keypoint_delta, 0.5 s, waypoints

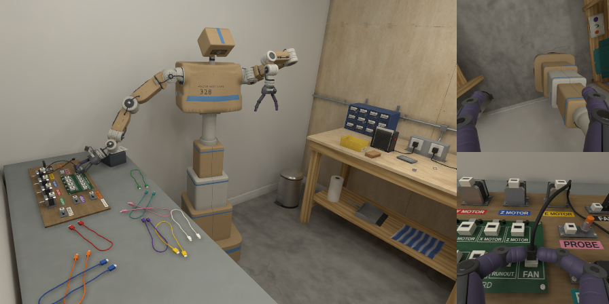R -802 777 1470, -70 48 -52, -59 1 80, 10, tips 0 -15 129, 0 12 130. L 264 436 1793, 0 100 0, -93 0 -38, 126, tips 0 75 146, 0 -74 147. Base. Camera 814, 2 38 92, 100 -6 0

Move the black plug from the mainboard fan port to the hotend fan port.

R515487512510499486491499513t500493500i500510500 L500500500500500500500500500 B500500500
